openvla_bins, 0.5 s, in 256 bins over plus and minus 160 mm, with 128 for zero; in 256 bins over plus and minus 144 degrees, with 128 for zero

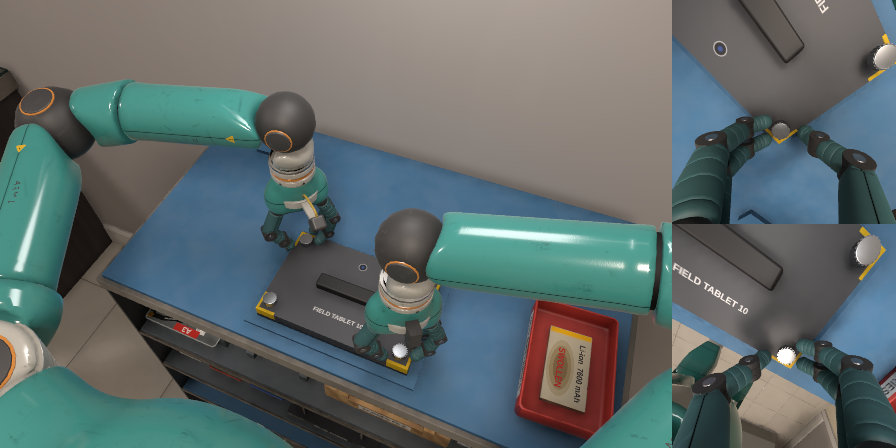R 82 165 689, 4 62 79, 98 -19 10, 27, tips 0 -23 145, 12 21 147, -12 21 147. L -51 20 808, 4 60 80, -92 34 -21, 28, tips 0 24 146, 12 -21 147, -12 -21 146. Base. Camera 700, -4 -61 -79

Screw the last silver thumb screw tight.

130 116 119 127 116 113 46 128 130 128 128 126 128 128 126 128 126 122 114 127 116 113 19 128 122 126 128 132 127 128 132 127 128 128 128
